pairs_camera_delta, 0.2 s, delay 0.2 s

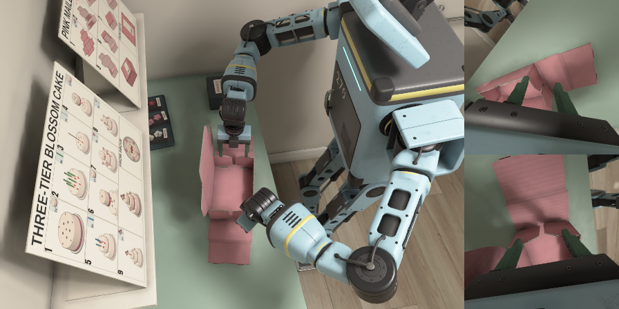R 6 -5 1338, -1 65 76, 100 3 -1, 79. L 55 198 1167, -11 32 94, -68 67 -31, 50. Base. Camera 1184, 0 -56 -83

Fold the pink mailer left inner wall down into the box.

R: position x=-1 y=+6 z=+11 rotation rx=+0.5 ry=+1.0 rz=-0.6 grip=+1 | L: position x=-26 y=+54 z=-31 rotation rx=-5.1 ry=-4.9 rz=-15.9
